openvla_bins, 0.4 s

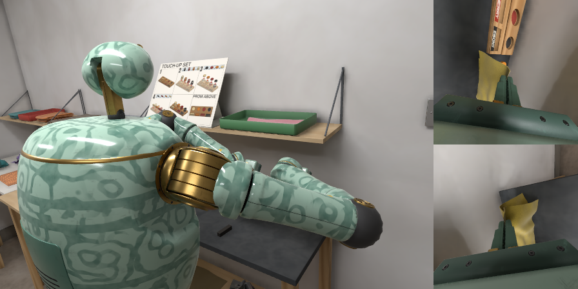R 311 172 984, 52 42 74, -34 90 -27, 2. L 166 154 1098, 51 42 75, 34 -90 27, 2. Base. Camera 613, -9 -95 -28

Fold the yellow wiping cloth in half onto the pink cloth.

120 144 121 115 126 139 0 121 144 121 115 126 138 0 128 128 128
